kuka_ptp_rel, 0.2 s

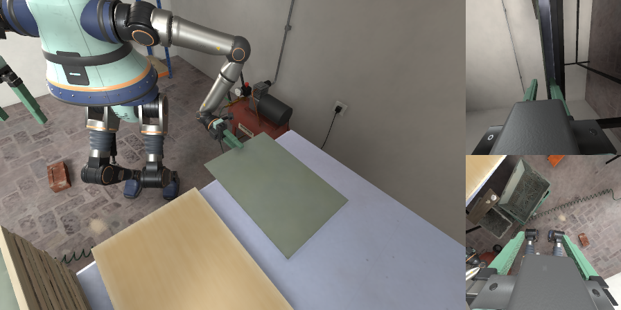R joints 104 3 -81 80 -78 102 -101, 409 38 244, 0 0 -100, 0 -100 0, 80. L joints -29 80 -54 111 -54 -102 61, 235 555 8, 73 68 -2, -3 1 -100, 25. Torso joints 256. Camera 781 528 594, -66 0 -75, -6 100 6

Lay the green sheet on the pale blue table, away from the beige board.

L: PTP_REL {A1 -1.24, A2 -1.12, A3 -1.05, A4 1.39, A5 -1.80, A6 -2.76, A7 -0.68}
L: GRIP(60.5)
